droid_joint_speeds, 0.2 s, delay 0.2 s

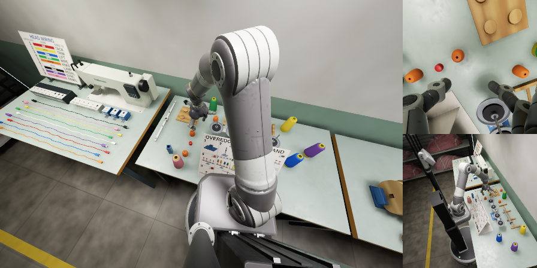R joints -30 29 -3 112 -13 44 54, 509 221 858, 3 -3 -100, 80 -60 4, 71, tips 0 -48 176, 30 125 157, 0 46 178, -30 124 157. Torso joints 715. Base. Camera 7 163 1568, 51 4 -86, 9 -100 0

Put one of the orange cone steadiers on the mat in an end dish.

[-0.09, 0.26, 0.00, -0.07, 0.06, -0.21, 0.16, 0.53, 0.000, 0.000, 0.000, 0.000, 0.000, 0.000, 0.000, 0.000, 0.000, 0.000, 0.000, 0.000, 0.000, 0.000, 0.000, 0.00]
